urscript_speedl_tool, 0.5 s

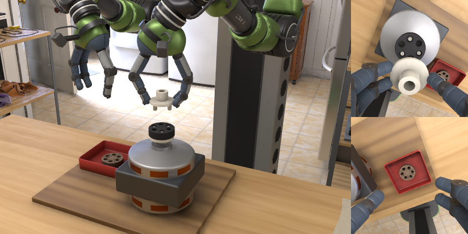R -175 285 835, 0 100 0, -73 0 68, 65, tips 0 -42 145, 12 41 146, -12 40 146. L -24 274 739, 0 100 0, -100 0 4, 42, tips 0 31 146, 12 -29 146, -12 -28 147. Base. Camera 504, 0 39 92, 100 -1 0

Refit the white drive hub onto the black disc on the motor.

speedl(in_tool([0.000, -0.002, 0.000, 0.00, 0.00, 0.00]), a=5) # right
rq_move(122) # right
set_thumb([0.000, 0.000, 0.000]) # right
set_index([0.000, 0.000, 0.000]) # right
set_middle([0.000, 0.000, 0.000]) # right
speedl(in_tool([0.005, -0.002, 0.002, 0.00, 0.00, 0.00]), a=5) # left
rq_move(200) # left
set_thumb([0.000, 0.000, 0.000]) # left
set_index([0.000, 0.000, 0.000]) # left
set_middle([0.000, 0.000, 0.000]) # left
set_base([0.000, 0.000, 0.000])
